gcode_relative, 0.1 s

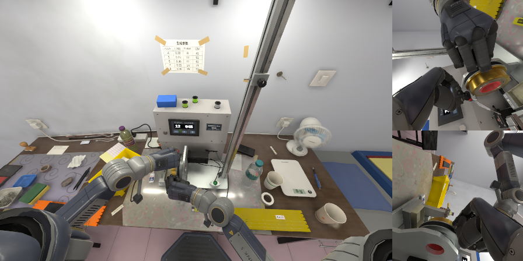R 351 111 959, 85 36 -38, -34 93 12, 0, tips 21 44 80, 18 45 123, 6 43 75, -10 40 66, -22 39 59. L 427 120 1014, 78 1 -63, -5 100 -5, 5, tips 16 -32 124, 17 -58 125, 7 -45 62, -10 -43 56, -22 -42 51. Base. Head 3 46. Camera 112 5 1504, 70 3 -72, 5 -100 0

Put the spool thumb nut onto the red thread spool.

T2 G91 G1 X1.9 Y-0.1 Z-1.4 A0.0 B0.0 C0.0 S0.0
